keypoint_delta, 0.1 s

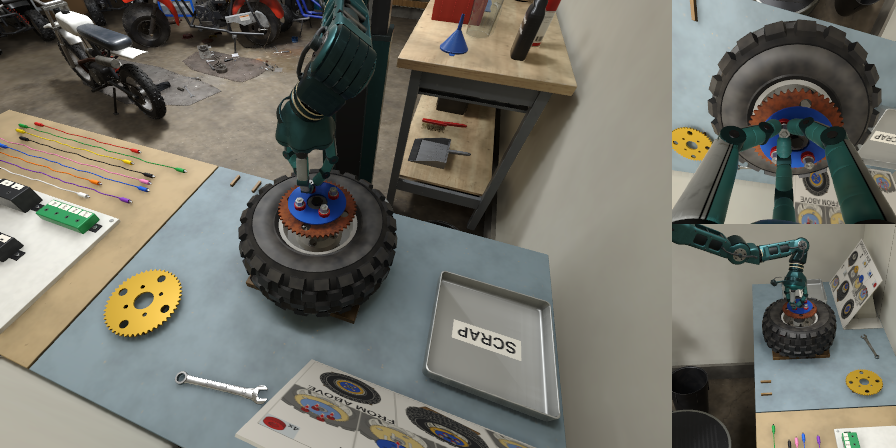R -46 395 435, 0 100 0, 79 0 -61, 11, tips 0 -13 153, 12 7 153, -13 7 152. Base. Camera 615, 1 77 64, 100 -1 0

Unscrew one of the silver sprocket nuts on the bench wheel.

R500501499507500488496499513t500518490i478487484m521487485 B500500500
